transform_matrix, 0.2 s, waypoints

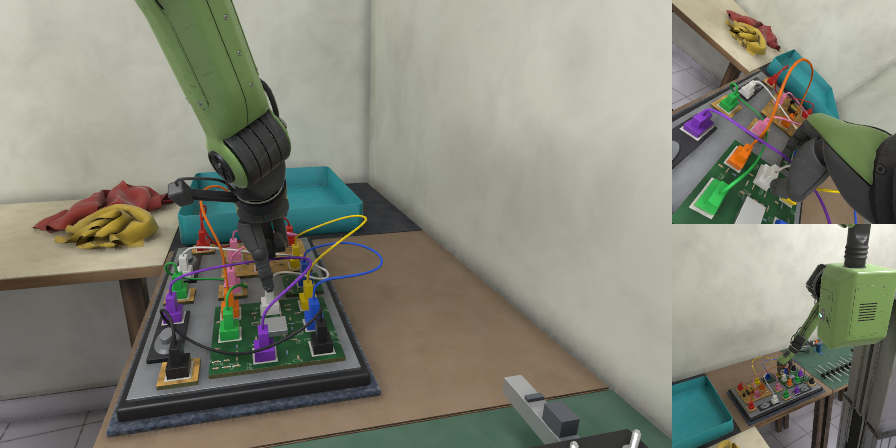R 127 -485 92, 4 -12 -99, 96 29 0, 21, tips 15 22 124, 15 73 125, 6 43 73, -10 40 65. Base. Camera -432 -649 359, 94 11 -32, 11 -99 -1
matrix: -0.289 0.957 0.038 0.127 0.949 0.291 -0.123 -0.485 -0.129 0.000 -0.992 0.092; gripper: 0.021; thumb: 0.015 0.022 0.124; index: 0.015 0.073 0.125; middle: 0.006 0.043 0.073; ring: -0.010 0.040 0.065
base: 0.000 0.000 0.000

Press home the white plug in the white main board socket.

matrix: -0.331 0.943 -0.001 0.125 0.938 0.330 -0.104 -0.481 -0.098 -0.035 -0.995 0.106; thumb: 0.015 0.021 0.124; index: 0.015 0.072 0.125; middle: 0.006 0.044 0.074; ring: -0.010 0.040 0.066
